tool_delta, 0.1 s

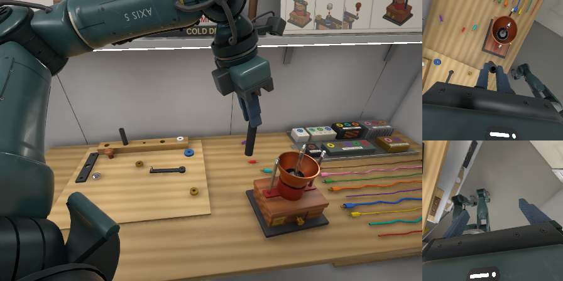R 394 178 -43, 0 100 0, 82 0 -57, 110. L 80 190 345, 31 94 11, 33 1 -95, 17. Base. Head 35 35. Camera 1258, 0 58 81, 100 0 0

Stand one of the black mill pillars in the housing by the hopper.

R500500500500500500500 L550514492496501509483 B500500500 E500500
